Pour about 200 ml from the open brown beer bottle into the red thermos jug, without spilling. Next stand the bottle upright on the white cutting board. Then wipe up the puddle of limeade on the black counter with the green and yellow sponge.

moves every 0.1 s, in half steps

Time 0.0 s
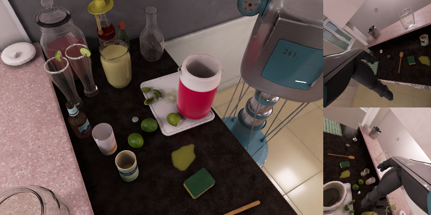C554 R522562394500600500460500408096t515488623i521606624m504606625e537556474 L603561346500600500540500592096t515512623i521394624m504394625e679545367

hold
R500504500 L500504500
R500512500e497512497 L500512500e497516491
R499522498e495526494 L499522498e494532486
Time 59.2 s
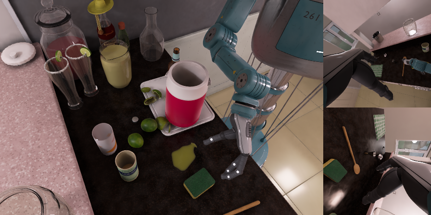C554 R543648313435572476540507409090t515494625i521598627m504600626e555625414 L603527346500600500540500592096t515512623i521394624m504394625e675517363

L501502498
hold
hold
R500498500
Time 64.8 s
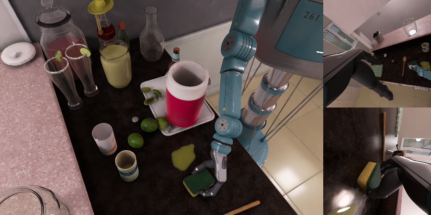C554 R538696311431569478537507408048t515514624i521577625m504577625e570625405 L603527346500600500540500592096t515512623i521394624m504394625e675518363

Rt502532493i499479496m500488497
R500492500m500488498
R500482500t501516497i500488498
R496474507500506500500t500507499i500492499m500493500
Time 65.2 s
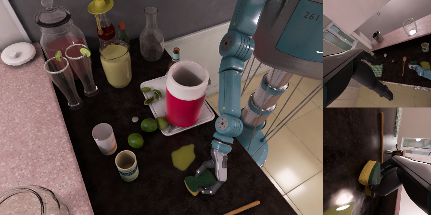C554 R538694311431569478537507407026t516528623i521568624m504569624e569627407 L603527346500600500540500592096t515512623i521394624m504394625e675518363

R494470513500512500500t500503500i500495500m500495500
R487480521500520500500t500503500
R484494526500526500500t500503500i500496500
R480500532500532500500t499503500m500497500
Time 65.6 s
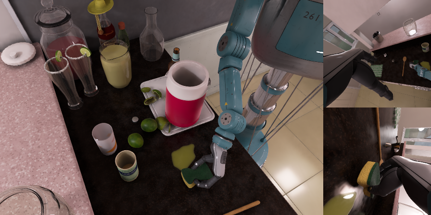C554 R536691315429569487525507404032t516522624i521570626m504568625e568630412 L603527346500600500540500592096t515512623i521394624m504394625e675518363

R481500534499536502500t499504499i500496499
R481500536499536502500t500504499i500496499
R480502534500534500500t500505499
R481502530500530500500t500505499i500497499
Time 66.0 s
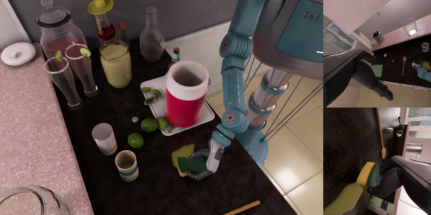C554 R531691324428569507498507400037t516518625i521570626m504569626e571632413 L603527346500600500540500592096t515512623i521394624m504394625e675518363

R484502525500524500500
R490502520500518500500t500506500
R492502514500514500500t500506500
R495502509499508502500
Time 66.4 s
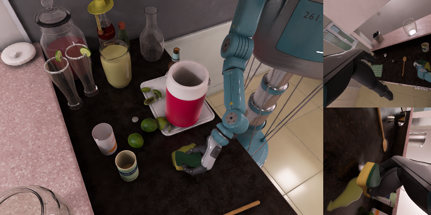C554 R529691328430569515486507401039t515516625i521571625m504569626e572632413 L603527346500600500540500592096t515512623i521394624m504394625e675518363

hold
R500500500
hold
hold
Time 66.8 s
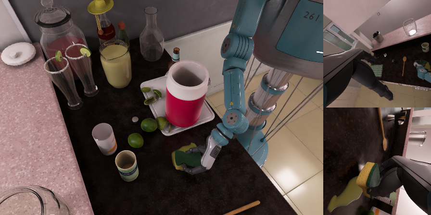C554 R528691328429569516485507401039t515516625i521571625m504569626e572632413 L603527346500600500540500592096t515512623i521394624m504394625e675518363

Ri500497500
hold
hold
hold
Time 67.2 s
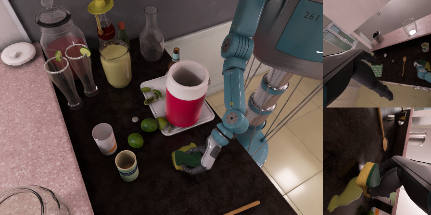C554 R529691328429569516485507401039t515516625i521572626m504569626e572632413 L603527346500600500540500592096t515512623i521394624m504394625e675518363

hold
hold
hold
hold
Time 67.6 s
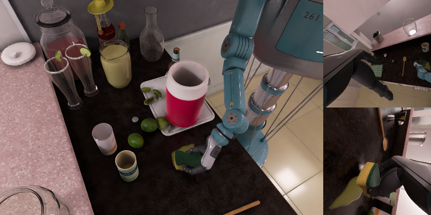C554 R529691328429569516485507401039t515516625i521572626m504569626e572632413 L603527346500600500540500592096t515512623i521394624m504394625e675518363

hold
hold
hold
hold
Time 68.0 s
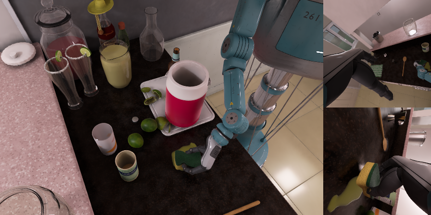C554 R529691328429569516485507401039t515516625i521572626m504569626e572632413 L603527346500600500540500592096t515512623i521394624m504394625e675518363

hold
hold
hold
hold
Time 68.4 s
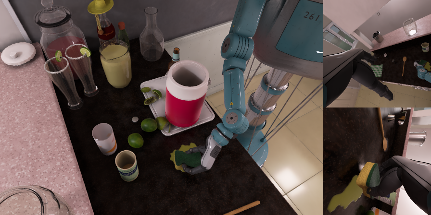C554 R529691328429569516485507401039t515516625i521572626m504569626e572632413 L603527346500600500540500592096t515512623i521394624m504394625e675518363

hold
hold
hold
hold
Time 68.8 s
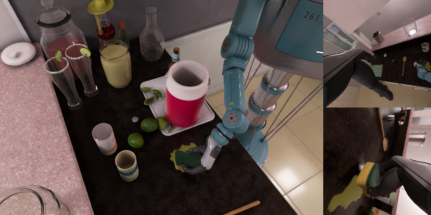C554 R529691328429569516485507401039t515516625i521572626m504569626e572632413 L603527346500600500540500592096t515512623i521394624m504394625e675518363

hold
hold
hold
hold
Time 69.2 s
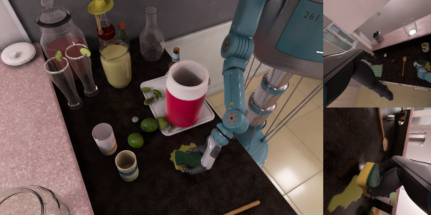C554 R529691328429569516485507401039t515516625i521572626m504569626e572632413 L603527346500600500540500592096t515512623i521394624m504394625e675518363

hold
hold
hold
hold
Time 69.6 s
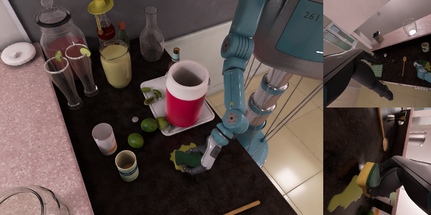C554 R529691328429569516485507401039t515516625i521572626m504569626e572632413 L603527346500600500540500592096t515512623i521394624m504394625e675518363

hold
hold
hold
R497508503501504498500
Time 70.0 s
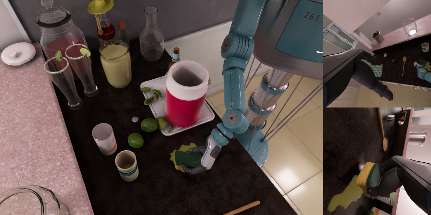C554 R529691328429569516485507401039t515516625i521572626m504569626e572632413 L603527346500600500540500592096t515512623i521394624m504394625e675518363

R496516507501506498500
R496524505500506500500
R499526502
R503520503500504500500
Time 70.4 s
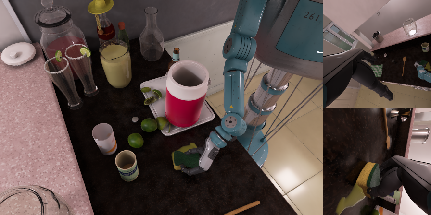C554 R528696329430569518481507402039t515516625i521572626m504569626e573630410 L603527346500600500540500592096t515512623i521394624m504394625e675518363

R507514506500506500500
R511510512500512500500
R514506517500516500500e506498495
R516504522501520498500e501498496
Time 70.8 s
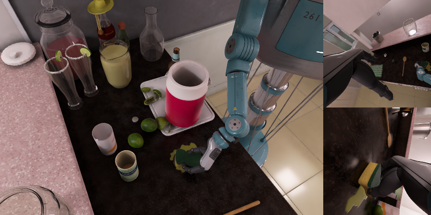C554 R530697332432569524472506404040t514516625i521572626m503569626e574629408 L603527346500600500540500592096t515512623i521394624m504394625e675518363

R514504523501522498500e501498496
R513504525500522500500e501498496
R511504526502520501500e501498496
R508502528502522499500m501496499e501498496
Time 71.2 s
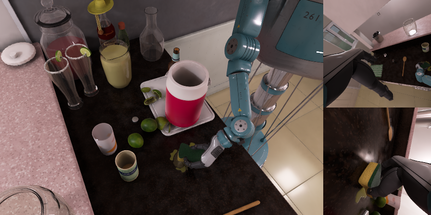C554 R533697337436569534459507409040t514516625i521572626m504570626e574629408 L603527346500600500540500592096t515512623i521394624m504394625e675518363

R508502528501522498500e501498496
R508504528500522500500e502498499
R506504529500522500500e501498498
R502504530502522499500e498496499
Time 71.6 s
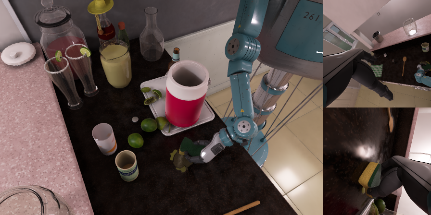C554 R534697342442569543445506417040t515516625i521572626m504570626e575629407 L603527346500600500540500592096t515512623i521394624m504394625e675518363

R493502531502520499500e494498500
R477504527502514501500
R463504518500506500500
R455502503500496500500
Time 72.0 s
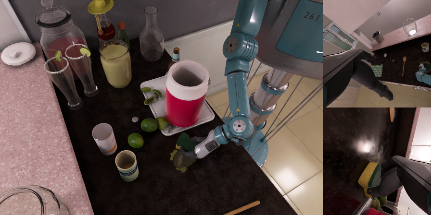C554 R531697346446569548439507421040t515516625i521571626m504570626e573628407 L603527346500600500540500592096t515512623i521394624m504394625e675518363

R454502493500486500500
R461502484500480500500
R472504481501478498500
R482502478500478500500
